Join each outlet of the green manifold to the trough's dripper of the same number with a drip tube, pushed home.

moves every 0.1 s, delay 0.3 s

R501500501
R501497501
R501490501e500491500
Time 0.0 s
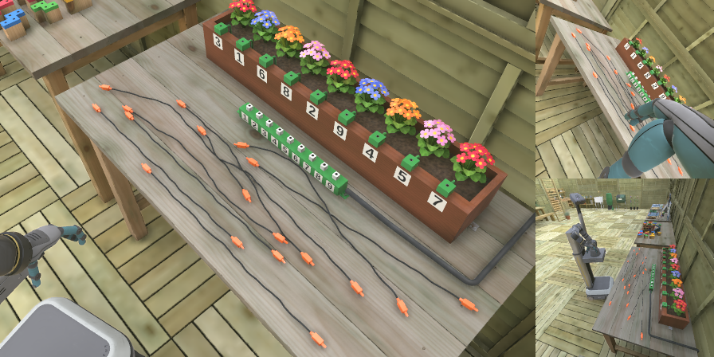C552 R409692351500600500549500587081t513490603i518589604m503590605e324651347

R500481501e500482500
R500472501e500474500
R500467501e500471501
R501468501e501471500
R501470501e500471500
R501474501e500471500
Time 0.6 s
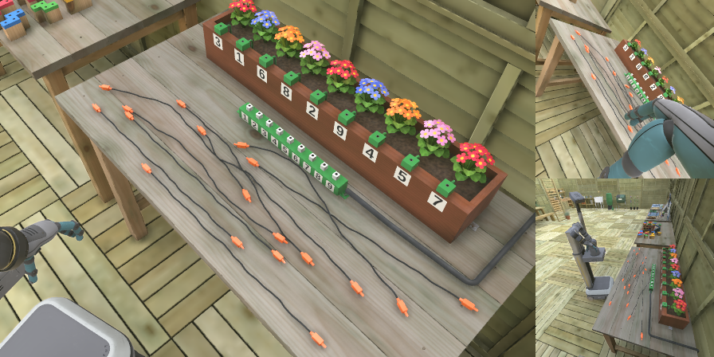C552 R409689351500600501549499587081t513490603i518589604m503590605e324647347

R501480501e499474499
hold
hold
hold
hold
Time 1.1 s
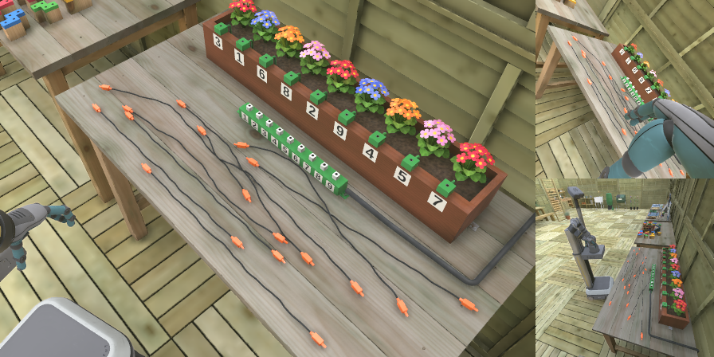C552 R409676351500600501549499587081t513490603i518589604m503590605e324636347

hold
B502497498
B505490495
B509480491
B514472487
B518464483
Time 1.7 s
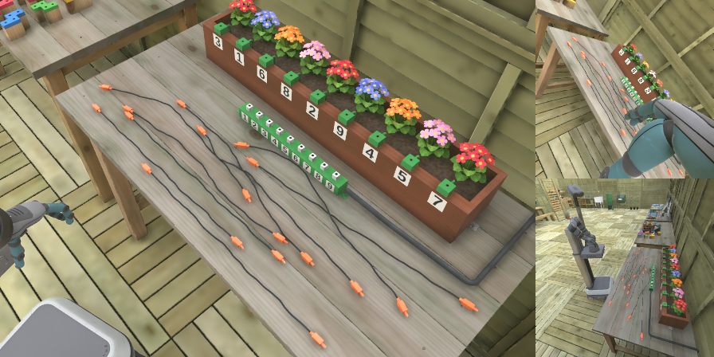C552 R409675351500600501549499587081t513490603i518589604m503590605e324634347

B521457480
B523451477
B526446475
B527442473
B528439471
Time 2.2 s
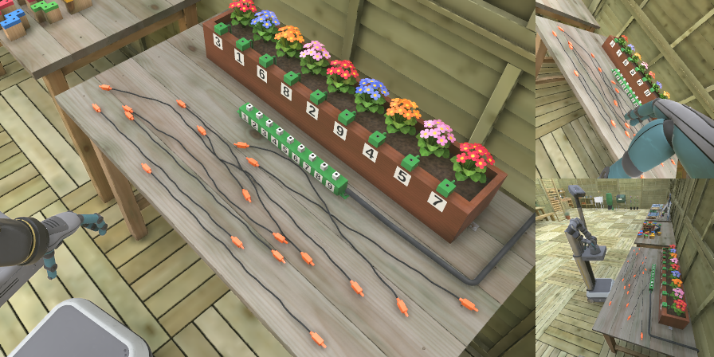C552 R427675345500600500554499584081t513490603i518589604m503590605e341634345

B529438471
B530438471
B529439471
B528441473
B526445475
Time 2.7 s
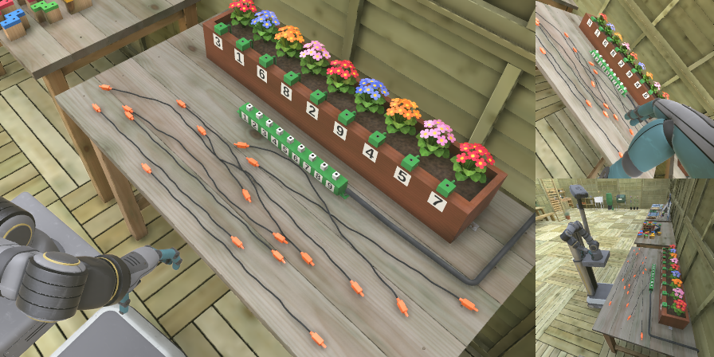C552 R456675331500600501562499579081t513490603i518589604m503590605e374634339

B523451477
B521457479
B518464483
B514471486
B510480490
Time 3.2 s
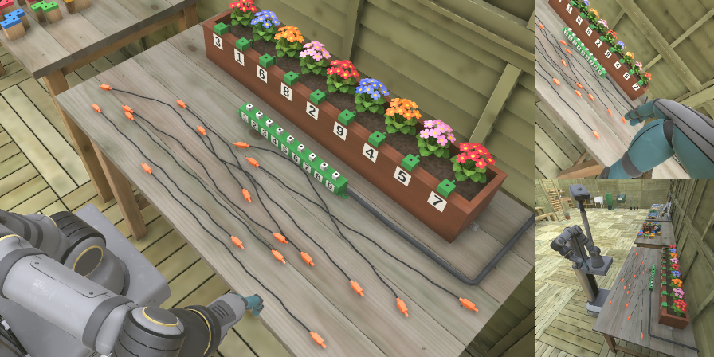C552 R490675312500600501570499571081t513490603i518589604m503590605e406634330

B506488494
hold
hold
hold
hold
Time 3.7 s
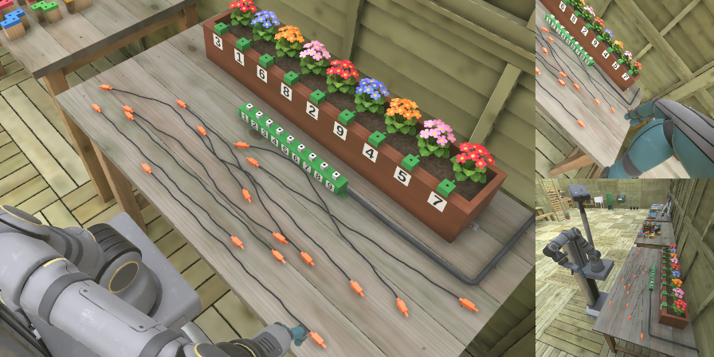C552 R503675303500600501573499568081t513490603i518589604m503590605e420634325

hold
R509506507494503499500t500504501i500496501m500496500
R518514515488505499500t500510501i500490501m500490500
R531526526482507498500t500511501i500488501m500488500
R541535534480508498500t500513500i500488500m500488500
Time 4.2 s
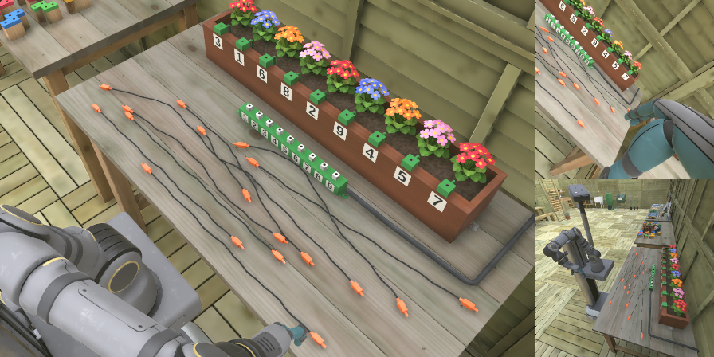C552 R502675303500600500573499568081t513490603i518589604m503590605e420634325

R547541538480508497500t500511500i500489500m500488500
R550543540480508496500t500511500i500489500m500488500
R552544541480508496500t500505500i500497500m500498500
R552544541480508496500t501518498i500490499m500495499
R552544542480509495500t500503500i500497500m500496500
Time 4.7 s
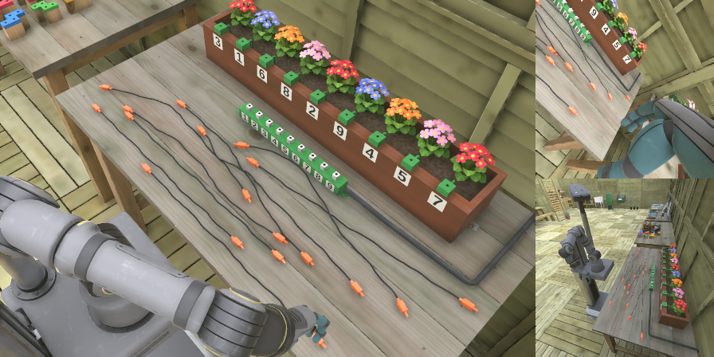C552 R514684311502598479579511560056t513505605i518573606m503574605e423630334

R552545541480509494500t500509499i500492499m500494499
R552545542480509493500t500496500i500502500m500498500
R552545542481509493500i500502500
R552545542485509491500
R553544541490509490500
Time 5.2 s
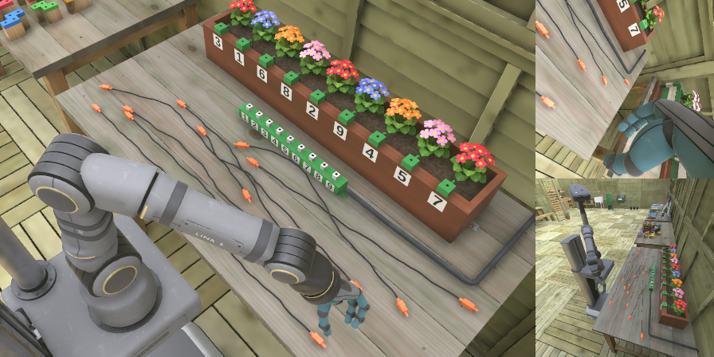C552 R534701326502588453587522545035t513517604i518563605m503565605e439628350

R552544539501507490500
R551544537510505492500
R549546534518502494500
R547549532521500496500
R543552529523499497500
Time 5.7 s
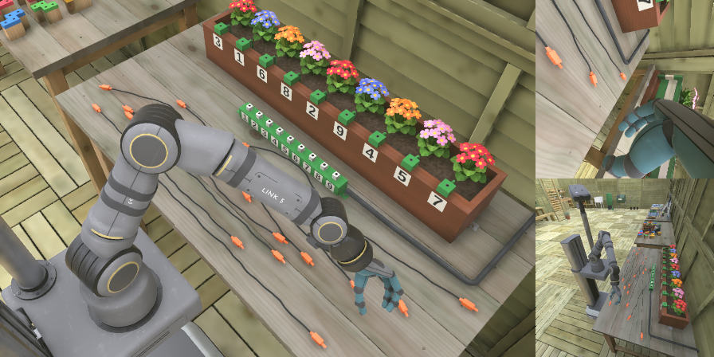C552 R554718342504578438594519529038t513514604i518565605m503565605e460640376

R538552525523499498500
R529545518522498499500
R520534511520498499500
R511519506515499499500
R506508503509499499500
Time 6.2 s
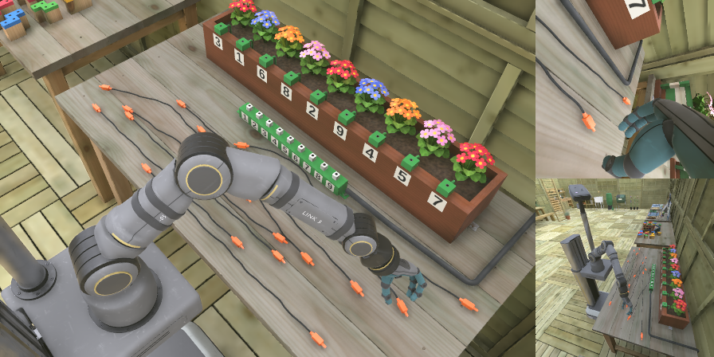C552 R572739355507591459595507531038t513514604i518565605m503565605e478653370

hold
hold
hold
hold
hold
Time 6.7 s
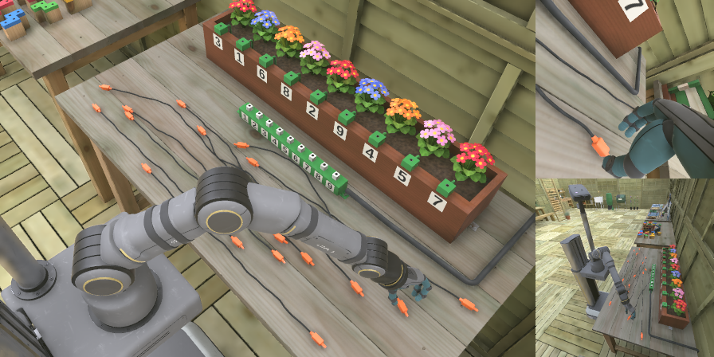C552 R577748359507597477594501534038t513514604i518565605m503565605e485658359

hold
R500507500t500504500i500495500m500496500
R499514500500499500500
R499520500t500504500i500495500m500496500
R499522501t500504500i500495500m500496500
R500520500500499500500i500495500m500496500
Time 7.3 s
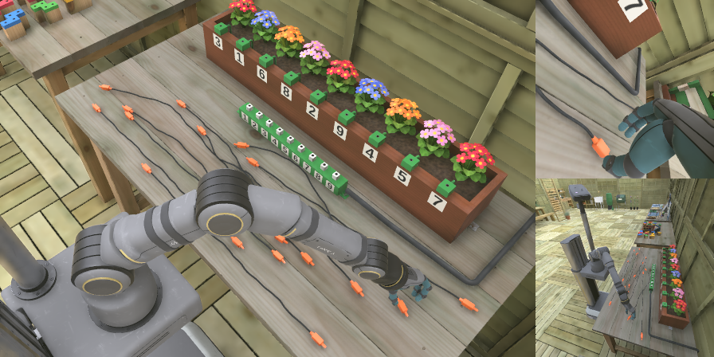C552 R577748359508597477594500534037t513515604i518564605m503564605e485658358

R500517500t500503500i500495500m500496500
R500511500t499503500i500495500m500496500
Rt499503500i500496500m500496500
Rt500503500i500496500m500496500
Rt500504500i500495500m500496500
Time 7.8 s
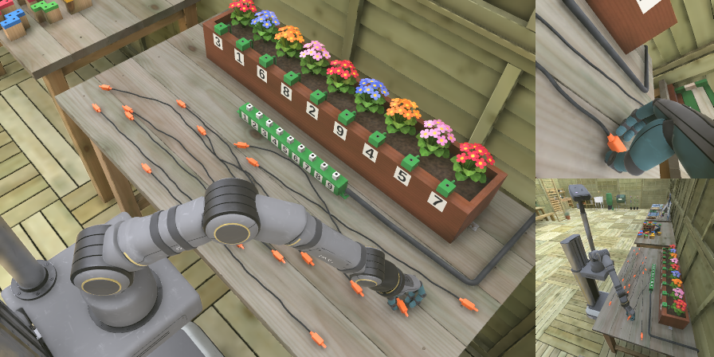C552 R577756359508597477594500535023t513520604i518555605m504557605e487662357

Rt500504500m500496500
Rt500504500i501494500m500496500
Rt500504500i501493499m500496500
Rt500504500i500493499m500496500
Rt500499500i500491499m500501500
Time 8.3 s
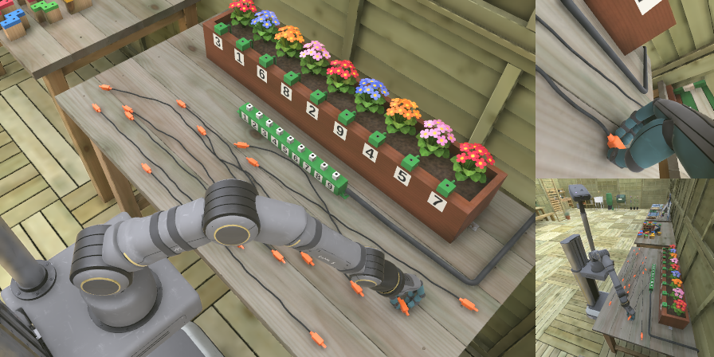C552 R577756359509597478594499535015t513525604i517553606m504552605e488663356

Rm500501500
R497506499t500502499i500495498m500499499
R498501499t501510498i500492497m500496499
R498497497t501515496i499488495m500494498
R497495492t502517495i499487495m500494498
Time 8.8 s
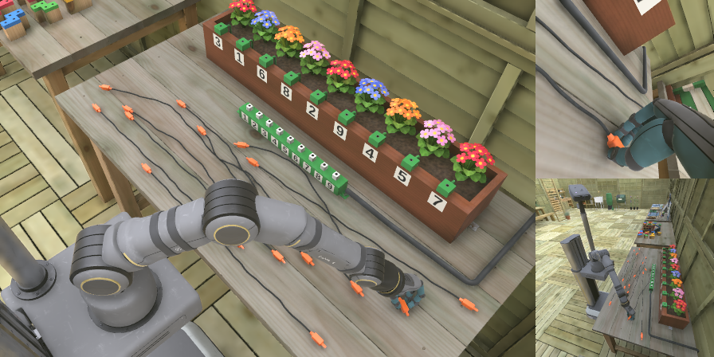C552 R578756359510597478594499535012t513525604i518550607m503550605e488663356

R497495489t501515495i499489495
R498499491t501512496i500491496m500496498
R499503495i500492497
hold
hold
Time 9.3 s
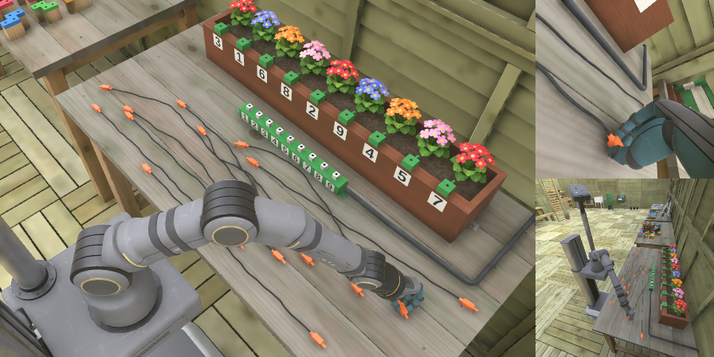C552 R577755357508597477594500535008t513527604i517548606m503548605e487661355

hold
Rt501510497i499493497
Rt500504499i500497499m500499499
Rt500499500i500501500m500501500
Rt500499500i500501500
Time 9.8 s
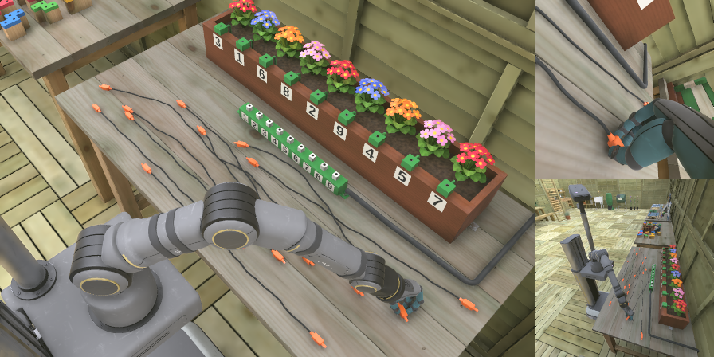C552 R576756356508597477594501535008t513527604i518548606m503549605e487662354

Rt500499500i500502500m500502500
Rt500498500i500503500m500503500
Rt500496500i500505500m500505500
Rt500490500i500514499m500510500
Rt500489500i500514500m500513501
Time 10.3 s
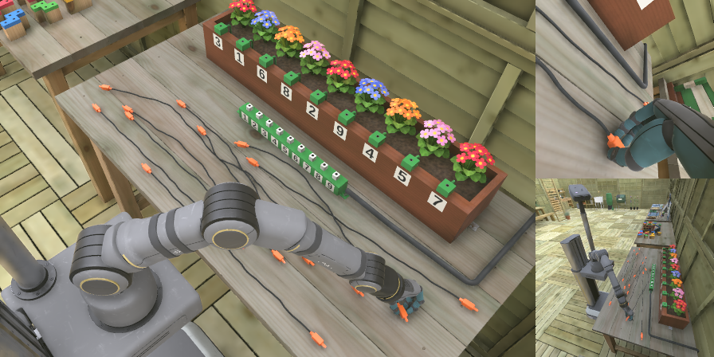C552 R576756356508597477594501535012t513525605i518550606m503550605e487662354

Rt500492500m500510500
Ri500504500
hold
hold
hold
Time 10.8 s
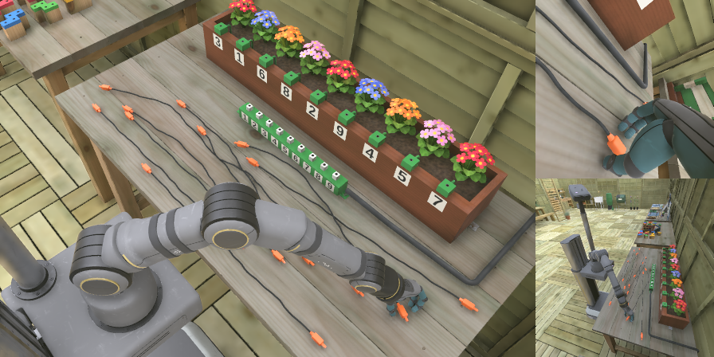C552 R576756356508597477594501535037t512514605i518565606m503564605e487662354

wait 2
R500499500
hold
R500498500
R499492499
R499485498
R499479497
R498479496
R498483497
hold
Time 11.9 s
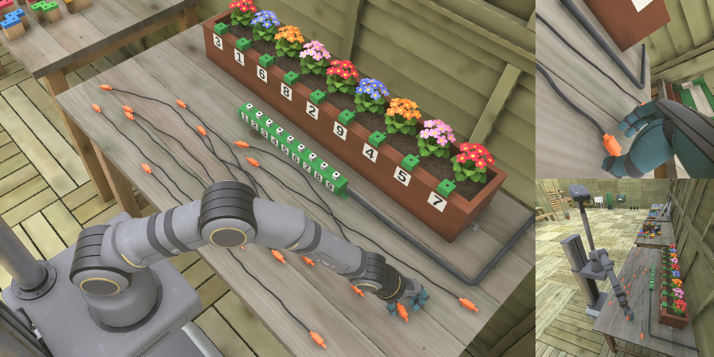C552 R576753356508597477594500535039t512514605i518565605m503565605e487660354

hold
hold
hold
R501507502t500503500i500498500m501499500
R502514504t500507500i500495500m501495500
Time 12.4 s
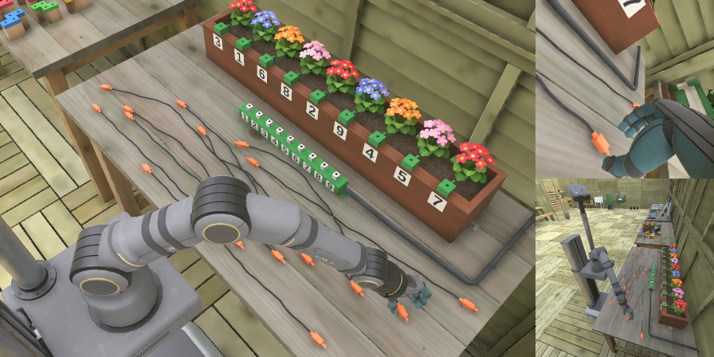C552 R576748355508597477594501535039t512514605i518565605m503565605e484657354

R502520505
R502522504t500505500i500495500m500495500
R501520503t500505500i500495500m500496500
R500517501t500504500i500495500m500496500
R500511500t500504500i500495500m500496500
Rt500504500i500495500m500496500
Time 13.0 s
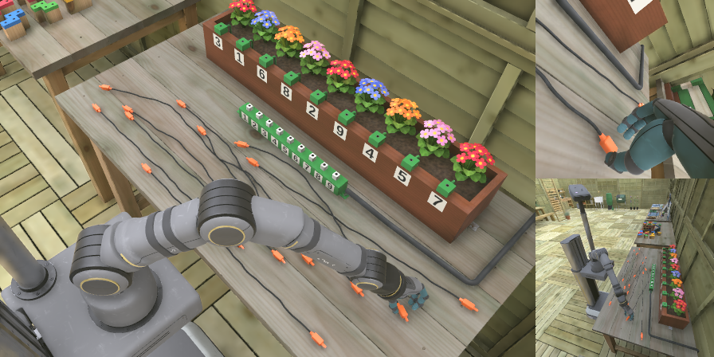C552 R576753356508597477594501535028t512520605i518560605m504560605e486660354

Rt500504500m500496500
Rt500505500i500495500m500496500
Rt500505500i500494500m500496500
Rt500505500m500496500
Rt500500499i500493499m499500500
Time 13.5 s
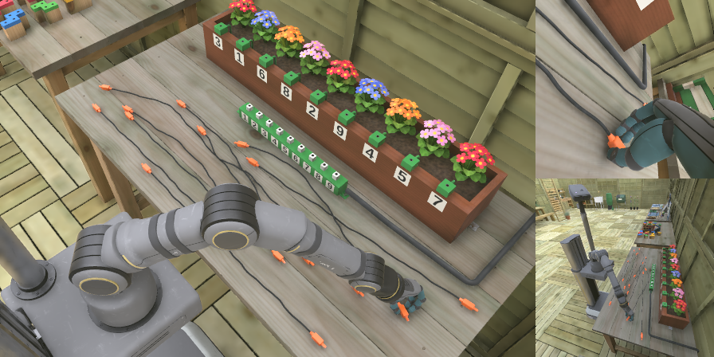C552 R577756357509597478594499535016t513525605i518555605m504554605e488662354

Ri500491499m500501500
R497506499500501501500
R497499499501502501500i500490499
R496489500502504500500t500502500i500493498m500499500
R493475507506508497500t501509498i500491497m500497499
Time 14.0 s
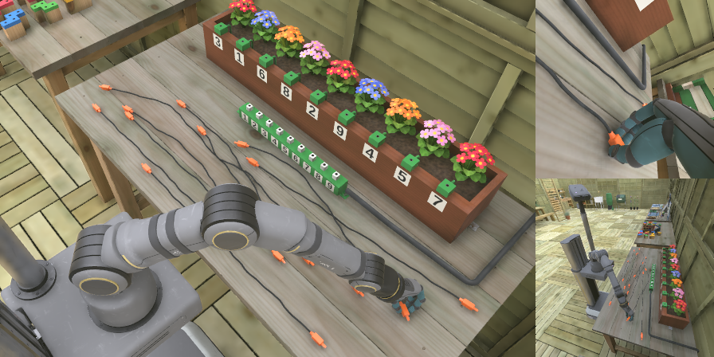C552 R577756357510597478594499535012t513528604i518553607m503552605e488662354

R489463515510512494500t502516495i499490496m500495498
R482462525513515492500t502511497i499494498m500497499
R477467532515516491500t502511496i499493497
R473474539517516490500t503512496i499492497
R471480542518514490500m500497499e477476501
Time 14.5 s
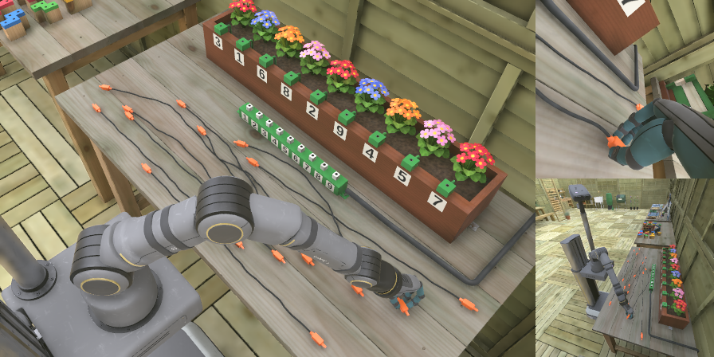C552 R575750358511598483596494528009t512528604i518548606m504551605e484657355

R469485544519513490500e481481495
R469489544519512490500t502511497
R469491544520511490500
R469492545521509490500
R469492544522508491500
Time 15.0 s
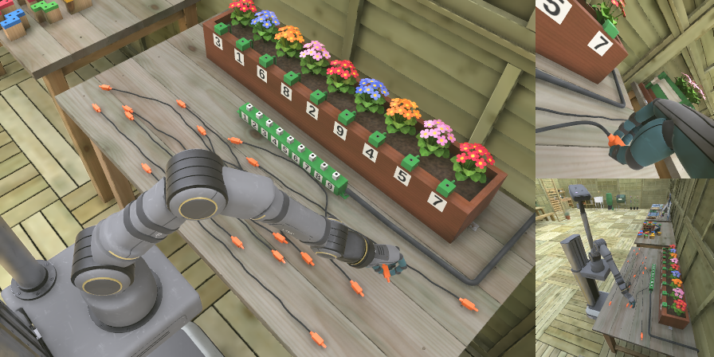C552 R566740372521598500598479507009t512528604i518549606m504551605e474645357

R469492545523507492500
R469492545523506492500
R469493545524505493500
R469493545524504493500
R470494545524503494500
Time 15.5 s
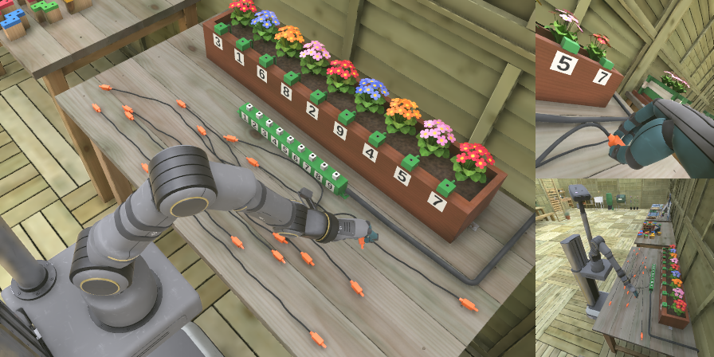C552 R553736392536590526593467483009t512528604i518549606m503551605e471642356

R470494545525502495500e509508506
R471494546525501496500
R475494547525501497500
R480495549525500498500
R490497550525500499500
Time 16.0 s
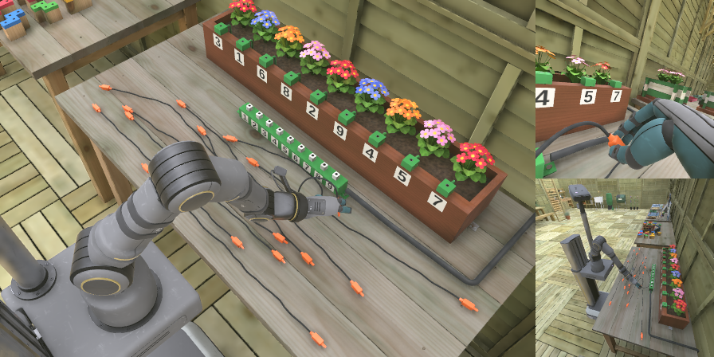C552 R541733411546573551589467467009t512528604i518549606m503551605e472643359

R501500550526499500500
R516504544526499501500
R528507536525499501500
R530508524524498502500t503513495i499490496
R526507514521498502500t503515495i499489496m500496498
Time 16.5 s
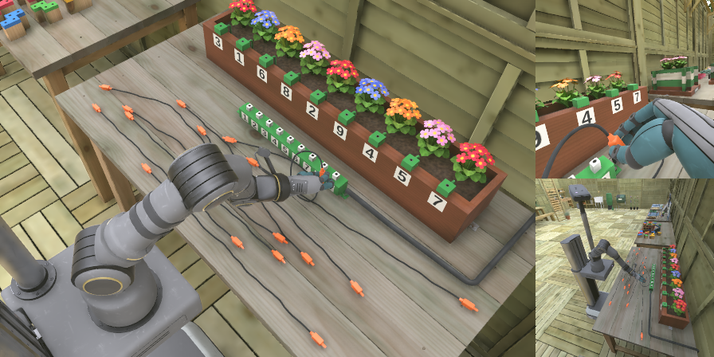C552 R534731431548551572588479457009t512528604i518549606m503551605e478650364

R517505506515499502500t503516494i499488495m500495498
hold
Rt502511497i500491497m500497499
hold
hold
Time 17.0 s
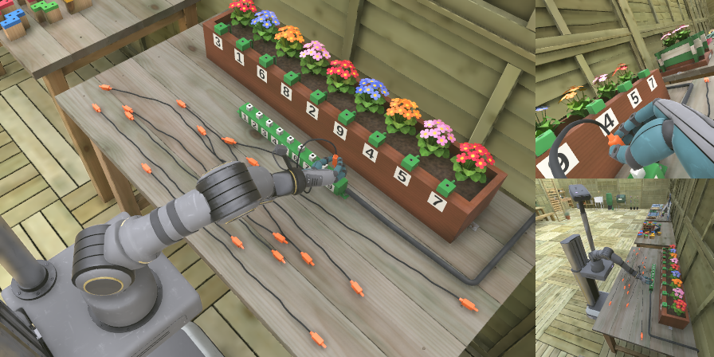C552 R543732442545527585589495454008t513529604i517549606m503551605e486663366

Rt502511496
hold
hold
hold
hold
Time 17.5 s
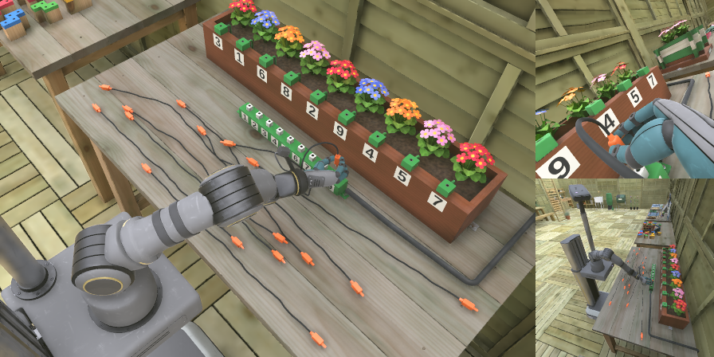C552 R544733442545525586589497454009t513528604i518549606m503551605e487664365

hold
hold
hold
R502508497501500503500
R503516495501500506500
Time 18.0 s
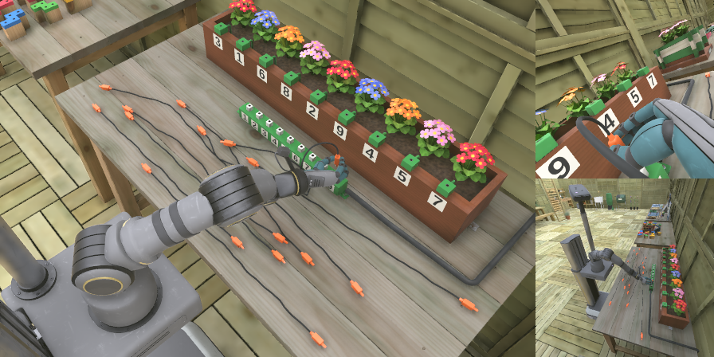C552 R544733442545525586589497454009t513528604i518549606m503551605e487664365

R503519495
R502517496
R501513498
R500511499e505511499
R500508500
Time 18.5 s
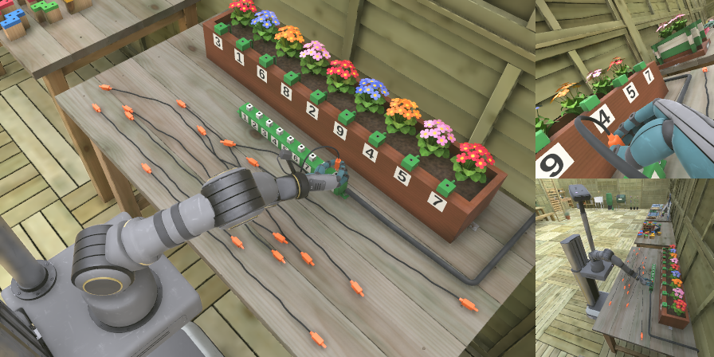C552 R545736441544526586589501454009t513528604i518549606m503551605e488666365

hold
Rt501512496
Rt501514495i499490496m501496498
Rt501515495i499489496
Rt501516494i499488495
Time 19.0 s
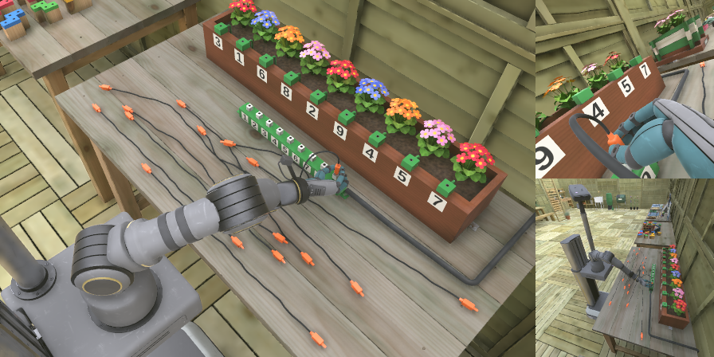C552 R545740440544526586589502454009t514528604i518549606m503551605e489669365

R500502500500501500500t501519493i499486495m500495498
R499504501498501497500t502525489i498481492m500492497
R499507501496500493500t502526488m500492496
R499510502496500493500t502527488i497480491m500491496
R499512502496500494500t502527487
R498514502497500496500
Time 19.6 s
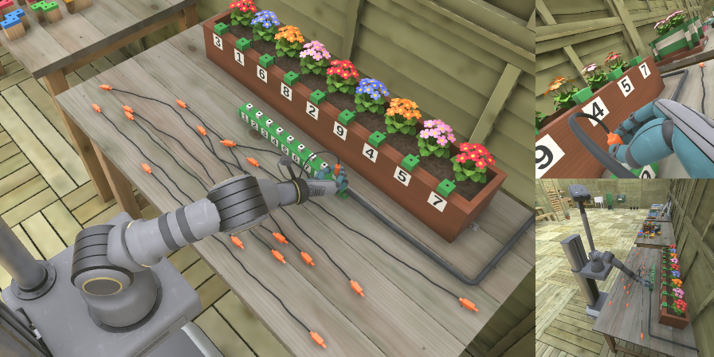C552 R545741441545526586589500454008t514529604i519549606m504550605e489669365

R497515502
R497513503498500498500
R496513504t499525488i497478490
R495512505t499523489
hold
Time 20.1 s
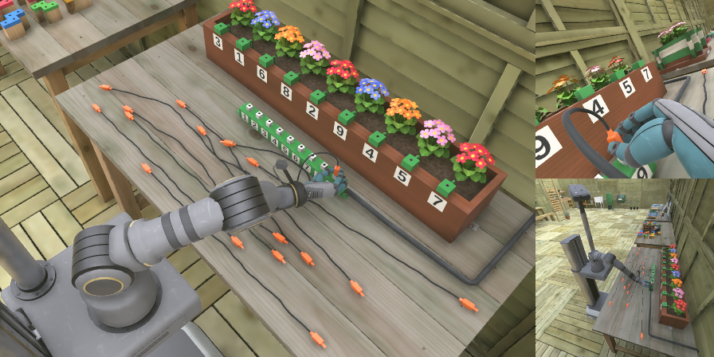C552 R544743441547525585588491454007t517531603i520550607m504550605e490673368

R499504502500499503500
R502497500501499505500
R503494499503499508500
R503494498504500510500
R503495498504500508500
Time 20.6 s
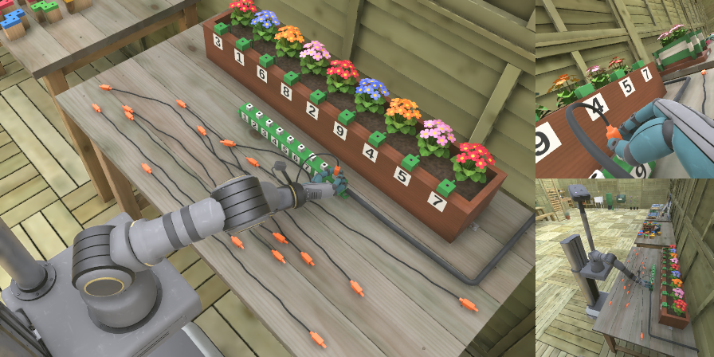C552 R544744441547525584588490453006t519533603i517552607m504552605e490675369

hold
R501496499
Rt501524488m500491496
hold
hold
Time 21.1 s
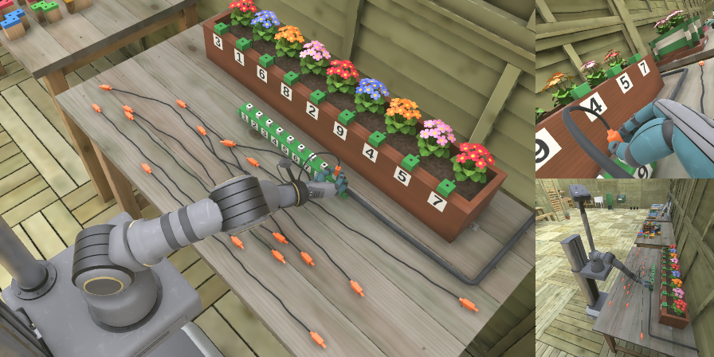C552 R545743441544526586589500454007t516531603i516550607m504551605e490671366

Rt502519492i501483493m501493497
Rt501507498i501494498m500498499
Rt500499500i500501500m500501500
Ri499502500m500502500
Rt501499499i499502500m500502500
Rt501499500i499503500m500503500
